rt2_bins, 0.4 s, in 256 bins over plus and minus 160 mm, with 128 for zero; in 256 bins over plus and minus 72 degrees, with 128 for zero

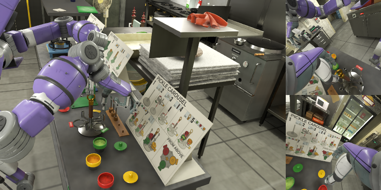R 530 -222 299, 2 5 -100, 99 -11 2, 77, tips 15 1 124, 24 93 126, 6 93 125, -10 40 66. L 434 45 221, 0 0 -100, 11 99 0, 33, tips 15 -23 124, 24 -71 125, 6 -70 125, -10 -40 66. Base. Camera 454 -907 748, 19 85 -49, 98 -16 11

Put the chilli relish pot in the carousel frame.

0 116 103 61 135 126 114 60 128 128 128 128 127 128 128 127 128 128 128 128 148 161 140 128 128 151 168 128 128 128 128 128 128 128 128 128 128 128 128 128 128 128
